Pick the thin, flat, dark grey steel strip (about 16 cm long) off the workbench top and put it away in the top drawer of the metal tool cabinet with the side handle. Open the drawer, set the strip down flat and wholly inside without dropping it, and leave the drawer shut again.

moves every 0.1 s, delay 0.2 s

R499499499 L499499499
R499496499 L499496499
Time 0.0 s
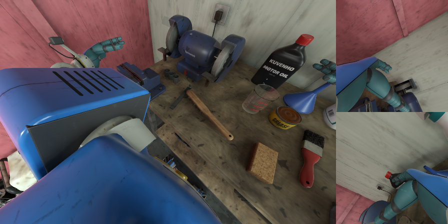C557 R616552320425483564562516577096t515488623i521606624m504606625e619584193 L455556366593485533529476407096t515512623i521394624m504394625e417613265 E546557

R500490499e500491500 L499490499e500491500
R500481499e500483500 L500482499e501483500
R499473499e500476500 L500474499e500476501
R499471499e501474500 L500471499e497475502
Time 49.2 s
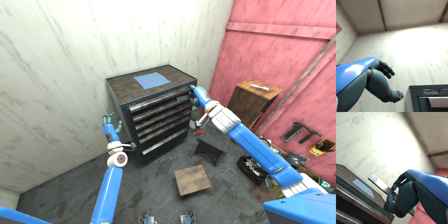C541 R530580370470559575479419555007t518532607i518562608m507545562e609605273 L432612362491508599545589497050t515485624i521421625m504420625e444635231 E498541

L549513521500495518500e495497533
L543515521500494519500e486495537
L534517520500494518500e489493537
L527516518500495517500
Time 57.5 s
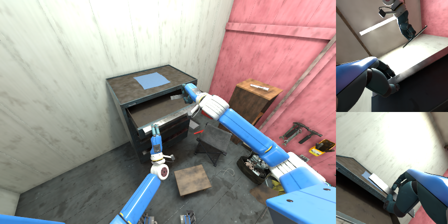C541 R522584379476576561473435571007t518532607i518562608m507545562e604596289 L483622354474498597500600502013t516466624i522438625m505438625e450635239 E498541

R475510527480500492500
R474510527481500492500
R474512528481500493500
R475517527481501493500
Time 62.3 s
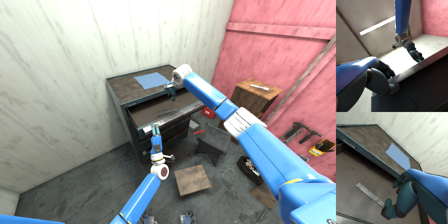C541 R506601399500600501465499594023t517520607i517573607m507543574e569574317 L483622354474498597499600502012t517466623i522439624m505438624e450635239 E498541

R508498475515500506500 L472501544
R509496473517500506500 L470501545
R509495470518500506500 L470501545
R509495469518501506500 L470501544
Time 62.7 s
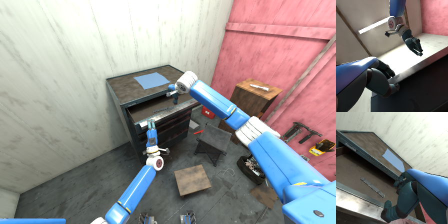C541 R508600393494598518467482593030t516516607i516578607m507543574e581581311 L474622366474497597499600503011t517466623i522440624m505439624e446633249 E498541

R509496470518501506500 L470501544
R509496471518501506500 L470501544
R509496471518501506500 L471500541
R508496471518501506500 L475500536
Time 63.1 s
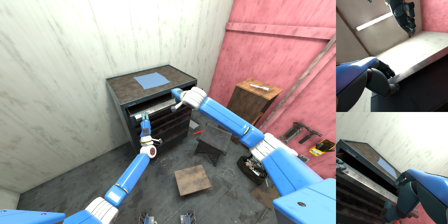C541 R511598382486590541470457585030t516516607i516578607m507543574e593592300 L464622382475497597499600503011t517466623i522440624m505439624e443629263 E498541

R508496471518501506500e515527461 L481500527
R508496470518500506500e512527459 L485500520
R508496473517500506500e508526460 L489500514
R507498476515501505500e503525462 L491500511
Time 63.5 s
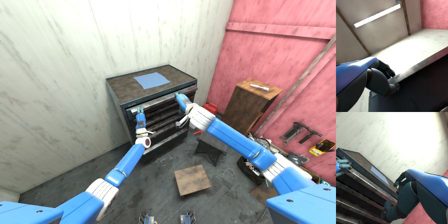C541 R515596371480576562476435572030t516516607i516578607m507543574e600603286 L454622396474497597499600502011t517466623i523440624m505439624e441623275 E498541

R505497481512501504500 L495500506
R503497486508500503500 Lt504474490m500509497
R501499493504500501500
hold
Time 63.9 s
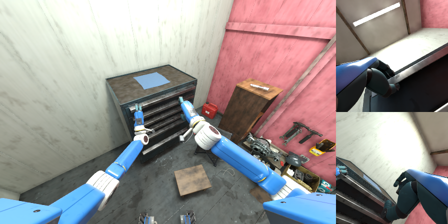C541 R518595362475561576481421558030t516516607i516578607m507543574e602612271 L451622400474498597499600502011t517466623i523440624m505439624e440620280 E498541

hold
R498499500
hold
hold
hold
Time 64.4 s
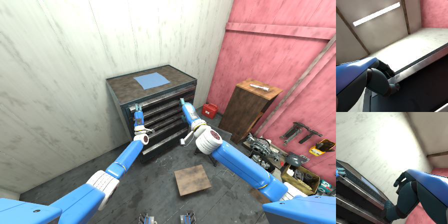C541 R518594361475558578482418555030t516516607i516578607m507543574e602614268 L451622400474498597499600502011t517466623i523440624m505439624e440620280 E498541

R497499501
R496499501
hold
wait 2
L499500499t502482494i498513496m500506498
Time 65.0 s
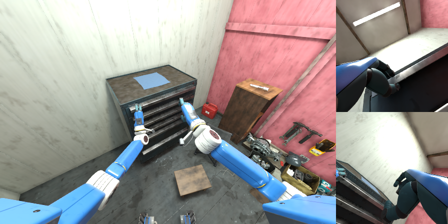C541 R517594361475558578482418555030t516516607i516578607m507543574e602614269 L451622400474498597499600502011t517466623i523440624m505439624e440620280 E498541

L500500498t500496499i499503499m500501500
Lt500501500i500499500m500499500
R499499500 L500500497t500503500i501497500m500497500
L504500492t500507500i501494500m500494500
L509500485t499519500i500482500m500483500
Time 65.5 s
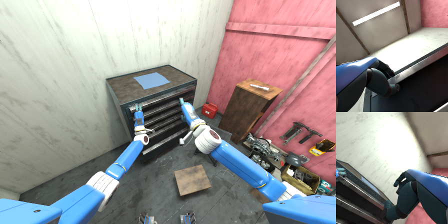C541 R518595361475558578482418555030t516516607i516578607m507543574e602614269 L451622400474499597499600501016t517468624i522438625m505437625e441620279 E498541

L515498477499501500500i500479500m500483499e498514477
R500498498501500500500 L519496471498501500500t499512500i498488500m499489500e497516471
L520494467494504500500t499504500i498498500
L520491467490507499500m500501501
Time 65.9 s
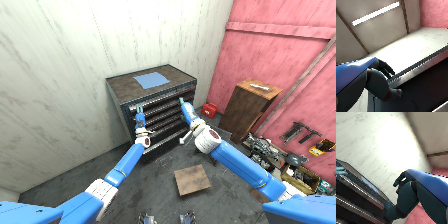C541 R518595361475558578482418555030t516516607i516578607m507543574e602614268 L456623394475500597500600500049t516484624i523419625m505421625e441624273 E498541

L517488469487509499500e492515456
L515486473486510499500m500501500e491511462
R499499499 L513486477485511500500e493508468
L513487479485511500500e504508469
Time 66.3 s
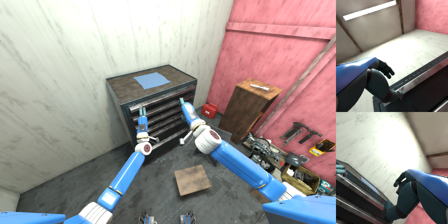C541 R518594361475557578482418554030t516516607i516578607m507543574e602614268 L463620382483515597500599485051t515486624i521420625m504421625e439631257 E498541

L512488480485510500500e517507471
L511489482487509499500e530505473
L508489486491507499500e522502482
L505491490495505500500e505501492
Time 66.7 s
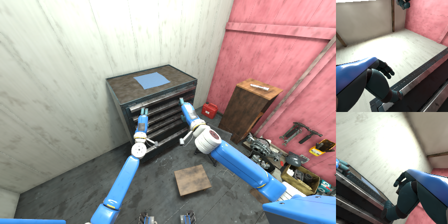C541 R518594361475557578482418554030t516516607i516578607m507543574e602614268 L469617374497535594497594465051t515486624i521420625m504421625e441634245 E498541

L502495495497503501500e495500498
L500499498e497500500
hold
hold
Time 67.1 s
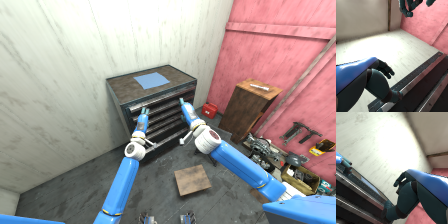C541 R518595361475557578482418554030t516516607i516578607m507543574e602614268 L471615371503541591495591459051t515486624i521420625m504421625e445635240 E498541

hold
hold
hold
hold
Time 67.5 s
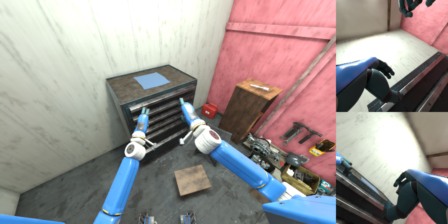C541 R518595361475557578482418554030t516516607i516578607m507543574e602614268 L471615371503541591495591459051t515486624i521420625m504421625e445635240 E498541

hold
hold
hold
hold
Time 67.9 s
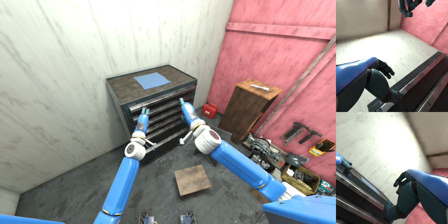C541 R518595361475557578482418554030t516516607i516578607m507543574e602614268 L471615371503541591495591459051t515486624i521420625m504421625e445635240 E498541

hold
hold
hold
hold
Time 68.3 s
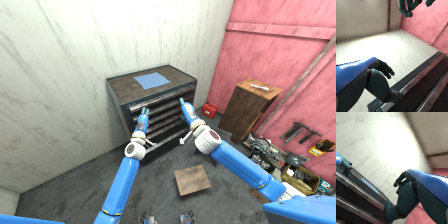C541 R518595361475557578482418554030t516516607i516578607m507543574e602614268 L471615371503541591495591459051t515486624i521420625m504421625e445635240 E498541

done
